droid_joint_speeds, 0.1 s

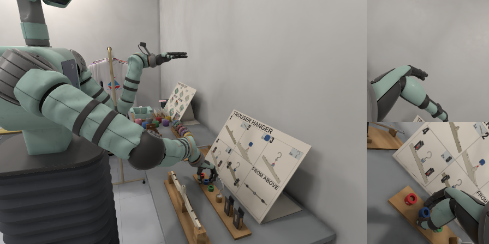R joints 53 31 -77 74 41 -60 89, 533 -110 23, 0 0 -100, 100 5 0, 30, tips 13 18 105, 18 61 105, 4 61 105. L joints 28 8 8 134 39 -77 109, 490 178 508, 64 -77 5, -76 -64 -10, 81, tips 13 10 103, 18 -89 104, 3 -89 105. Torso joints 443. Base. Camera 233 -756 539, 27 90 -34, 96 -28 2

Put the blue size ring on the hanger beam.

[0.00, 0.00, 0.00, 0.00, 0.00, 0.00, 0.00, 0.74, 0.000, 0.000, 0.000, 0.000, 0.000, 0.000, 0.000, 0.000, 0.000, 0.00, 0.00, 0.00, 0.00, 0.00, 0.00, 0.00, 0.00, 0.000, 0.000, 0.000, 0.000, 0.000, 0.000, 0.000, 0.000, 0.000, 0.000, 0.000, 0.000, 0.00]
